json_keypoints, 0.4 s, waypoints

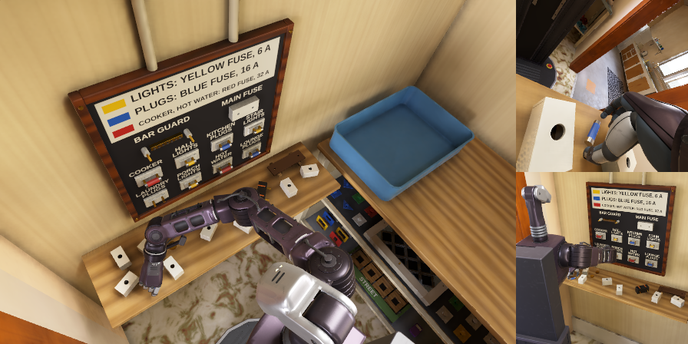R 459 68 825, 18 18 -97, -72 70 0, 35, tips 13 6 104, 13 70 105, 5 36 62, -8 33 55, -18 32 50. Base. Camera 95 136 1906, 31 -46 -83, -76 -65 8
{"arm": {"points": [437.8, 45.7, 940.7, 478.8, 48.7, 824.7, 439.6, 86.8, 824.6], "thumb": [12.6, 6.0, 104.4], "index": [12.5, 70.2, 105.1], "middle": [5.3, 36.4, 62.2], "ring": [-8.4, 33.3, 55.1], "little": [-18.2, 32.4, 49.7]}, "base": [0.0, 0.0, 0.000]}

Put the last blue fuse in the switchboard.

{"arm": {"points": [439.8, 47.8, 929.7, 478.0, 53.7, 813.9, 445.8, 85.0, 813.6], "thumb": [12.5, 12.4, 104.4], "index": [12.5, 61.7, 105.1], "middle": [5.3, 36.5, 62.1], "ring": [-8.7, 33.3, 54.7], "little": [-17.4, 32.4, 48.9]}}
